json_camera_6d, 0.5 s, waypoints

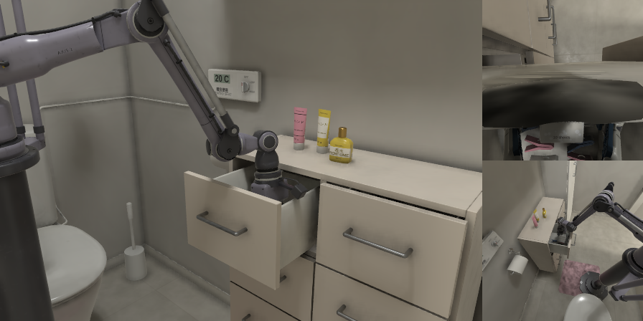R 81 188 882, 11 98 17, -72 20 -66, 74. Camera 475, -1 -95 -30
{"arm": {"position": [0.081, 0.188, 0.882], "rotation": [0.680, 0.046, -0.732, -0.724, 0.198, -0.660], "gripper": 0.074}}

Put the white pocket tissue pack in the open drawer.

{"arm": {"position": [0.081, 0.190, 0.883], "rotation": [0.680, 0.047, -0.732, -0.724, 0.199, -0.660], "gripper": 0.084}}
